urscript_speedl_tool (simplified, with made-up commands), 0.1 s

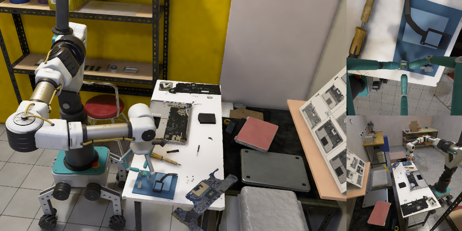R -89 917 846, 0 100 2, -44 1 -90, 24, tips 0 -18 168, 16 9 167, -16 9 167. Camera 1668, 2 59 81, 100 -4 0

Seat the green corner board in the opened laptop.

speedl(in_tool([0.000, 0.000, 0.056, 0.00, 0.00, 0.09]), a=5)
rq_move(219)
set_thumb([0.000, 0.000, 0.000])
set_index([0.000, 0.000, 0.000])
set_middle([0.000, 0.000, 0.000])
